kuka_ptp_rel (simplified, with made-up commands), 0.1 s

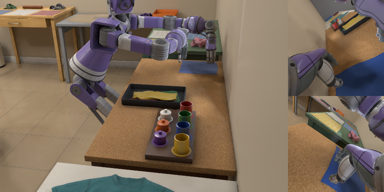R joints 113 19 -83 96 90 -58 -13, 470 111 888, 0 0 -100, 5 100 0, 50, tips 15 14 124, 21 79 125, 4 80 125, -13 79 122. L joints 117 23 -83 44 118 -74 -69, 651 100 888, 1 -1 -100, -8 100 -1, 50, tips 15 -14 124, 21 -79 125, 4 -79 125, -13 -80 121. Torso joints 346. Base. Camera 572 -1788 1541, -16 88 -44, 98 17 -2

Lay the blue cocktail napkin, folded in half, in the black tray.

R: PTP_REL {A1 0.02, A2 0.06, A3 0.00, A4 0.14, A5 -0.05, A6 0.01, A7 0.10}
R: GRIP(50.4)
L: PTP_REL {A1 0.02, A2 0.14, A3 -0.02, A4 0.32, A5 -0.03, A6 0.09, A7 0.17}
L: GRIP(50.2)
SET_base({forward 1.6, left 4.0, turn_left 0.03})
